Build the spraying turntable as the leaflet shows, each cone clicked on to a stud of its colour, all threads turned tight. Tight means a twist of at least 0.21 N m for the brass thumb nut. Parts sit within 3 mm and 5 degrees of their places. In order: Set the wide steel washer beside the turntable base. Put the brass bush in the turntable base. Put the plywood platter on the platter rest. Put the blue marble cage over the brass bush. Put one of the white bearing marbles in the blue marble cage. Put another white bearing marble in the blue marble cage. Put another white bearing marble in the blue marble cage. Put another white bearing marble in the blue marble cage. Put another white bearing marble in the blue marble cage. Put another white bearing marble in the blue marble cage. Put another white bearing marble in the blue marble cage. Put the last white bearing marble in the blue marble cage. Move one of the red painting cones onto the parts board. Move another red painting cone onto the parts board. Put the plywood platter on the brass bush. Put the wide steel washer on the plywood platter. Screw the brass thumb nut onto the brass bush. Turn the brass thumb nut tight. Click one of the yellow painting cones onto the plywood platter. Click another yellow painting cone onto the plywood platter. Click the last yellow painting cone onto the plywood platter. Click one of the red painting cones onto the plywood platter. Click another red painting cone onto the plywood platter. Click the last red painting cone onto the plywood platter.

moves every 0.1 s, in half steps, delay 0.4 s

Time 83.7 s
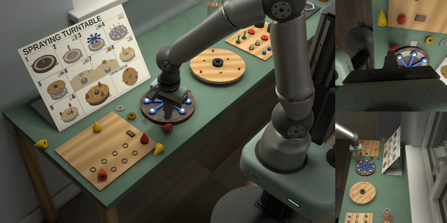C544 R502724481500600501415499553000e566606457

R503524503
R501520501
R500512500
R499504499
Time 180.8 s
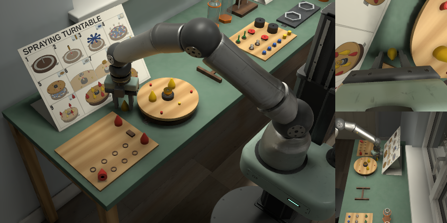C544 R462741510500600500599500484042e521634461

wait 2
R504472502
R511444500
R531422498
R551414495
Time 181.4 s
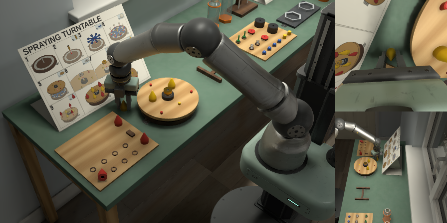C544 R462741510500600500599500484025e521634461

R568412493
R575424494
R588448493
R601472492
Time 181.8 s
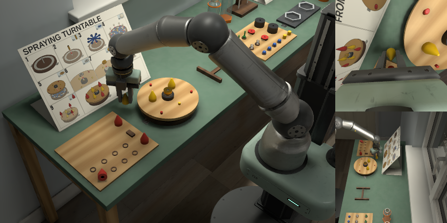C544 R467728510500600500599500485025e531625458

R608488491
R606500492
R596522494
R579540493
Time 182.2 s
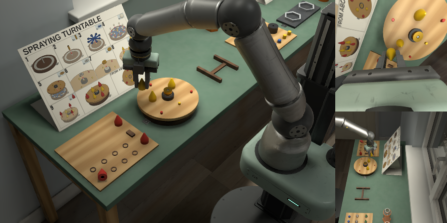C544 R485714508499600500599501485025e550613456

R550542494
R523532498
R506520500
R501506501
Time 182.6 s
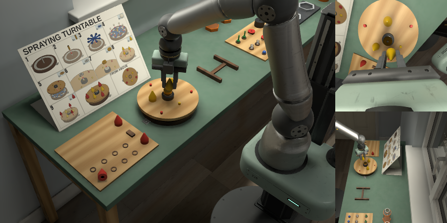C544 R507716506500600500599500484025e565607457

hold
hold
hold
R497516491
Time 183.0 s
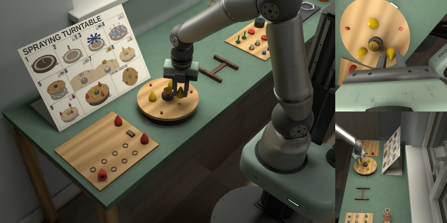C544 R512722506500600500599500484025e564607458

R495530483
R497532486
R500524494
R500514500
hold
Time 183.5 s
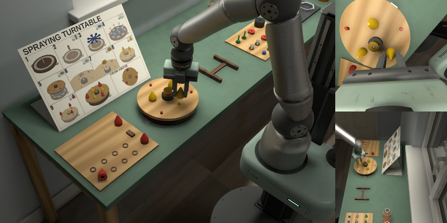C544 R512723505500600500599500484025e563607458

hold
hold
R500514500
R501526501
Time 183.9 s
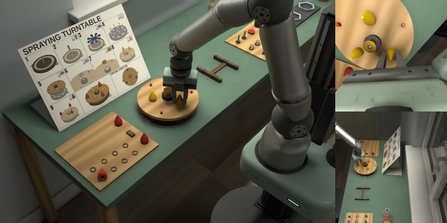C544 R512729504500600500599500484025e559609457

R503526500
R501530499
R500530497
R501528499
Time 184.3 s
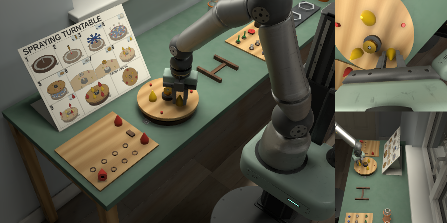C544 R512730504500600500599500485026e558609457

R501528499
hold
R500518497
R500510497
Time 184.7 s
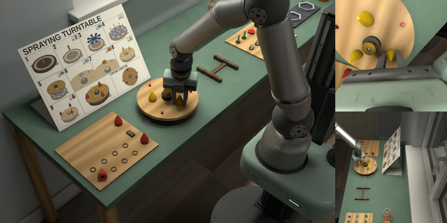C544 R512731504500600500599500484026e557609458

R501504499
R501500499
hold
hold
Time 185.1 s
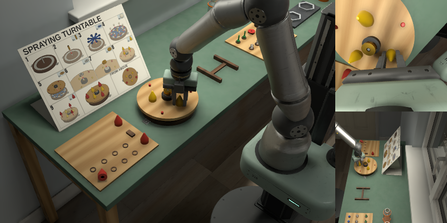C544 R512731504500600500599500484026e557609458

R500498500
hold
hold
R500498500500500500512
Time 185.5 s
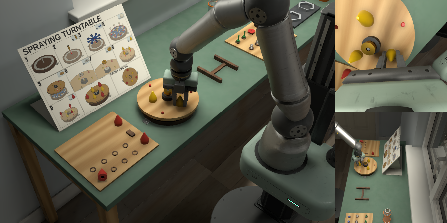C544 R512731504500600500599500484025e558609457

hold
hold
hold
hold
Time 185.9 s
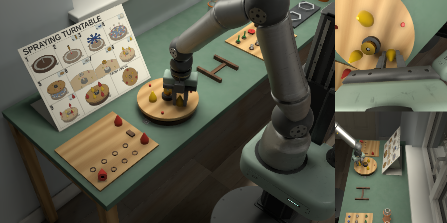C544 R512731504500600500599500484025e558609457

hold
hold
hold
hold
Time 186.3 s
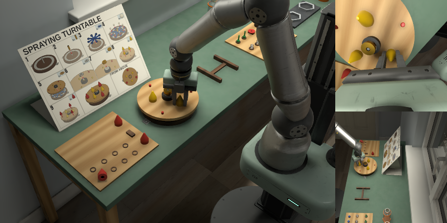C544 R512731504500600500599500484038e558609457

hold
R499466499500500500506
R492434491500498500500
R465436464500494500500
R436456434500490500500
R421478415500486500500
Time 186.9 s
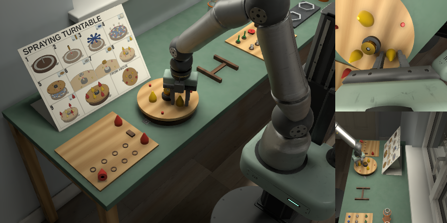C544 R512730504500600500599500484037e558609457

R417494411500486500500
R416504412500486500500
R423508416500486500500
R443516438500490500500
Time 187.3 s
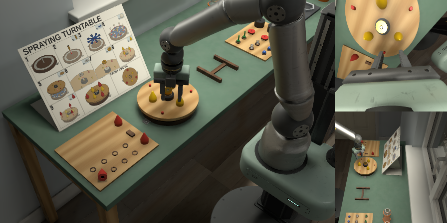C544 R500717491500600500600500492043e564607453

R467522463
R485514484499498501500
hold
hold
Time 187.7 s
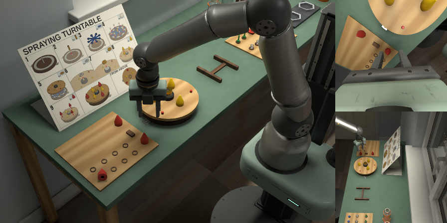C544 R485718475501600501600499501043e557610448

hold
hold
R502526490
R503554483
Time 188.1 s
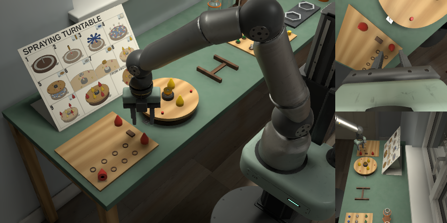C544 R482721471500600500600500502043e552612445

R502566487
R502564496
R500554500
R500538500
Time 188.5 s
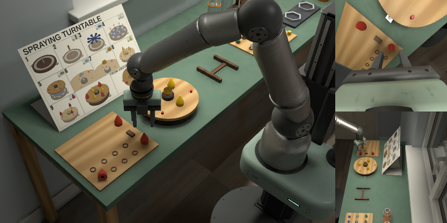C544 R482725470500600500600500502043e552612445

R500518500
hold
R500500500
R500500500500500500460
